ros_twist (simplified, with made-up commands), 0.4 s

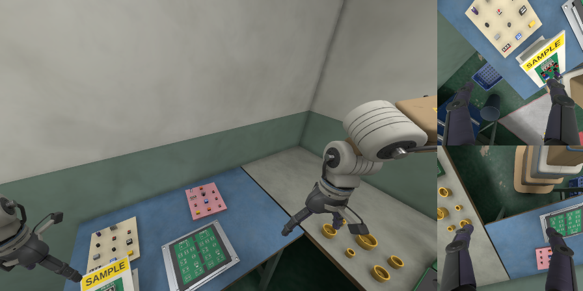R 316 -291 277, 0 0 -100, 0 100 0, 126, tips 0 -74 146, 0 74 147. L 335 401 190, 0 -1 -100, -30 -96 0, 126, tips 0 75 146, 0 -74 147. Base. Head -7 32. Camera 109 -13 690, 84 -10 -53, -12 -99 0

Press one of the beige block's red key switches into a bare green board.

right_twist: {linear: {x: -0.004, y: 0.002, z: 0.002}, angular: {x: 0.00, y: -0.01, z: 0.00}}
right_gripper: {position: 0.126}
right_thumb: {thumb_x: 0.000, thumb_y: 0.000, thumb_z: 0.000}
right_index: {index_x: 0.000, index_y: 0.000, index_z: 0.000}
left_twist: {linear: {x: -0.004, y: 0.002, z: 0.001}, angular: {x: 0.00, y: -0.01, z: 0.00}}
left_gripper: {position: 0.126}
left_thumb: {thumb_x: 0.000, thumb_y: 0.000, thumb_z: 0.000}
left_index: {index_x: 0.000, index_y: 0.000, index_z: 0.000}
cmd_vel: {linear: {x: 0.061, y: -0.039}, angular: {z: -0.055}}
head: {pan: 0.00, tilt: 0.00}
